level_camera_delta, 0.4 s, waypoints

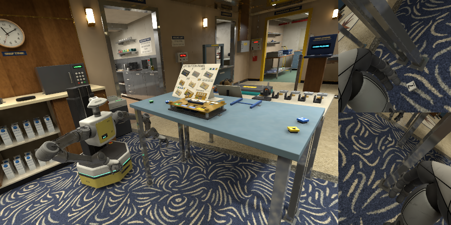R -547 906 1168, 0 100 0, 80 0 59, 43, tips 14 21 134, 26 81 135, 7 81 135, -11 44 71. L -155 987 1666, -1 100 1, -98 0 -18, 45, tips 14 -20 134, 26 -81 136, 7 -81 135, -11 -44 71. Base. Camera 1196, -3 33 94, 100 9 0

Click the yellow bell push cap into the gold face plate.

R500500500500500500501t500500500r501500500 L602623529499512500501t500500500i500500500m500501500r500500500 B500500500
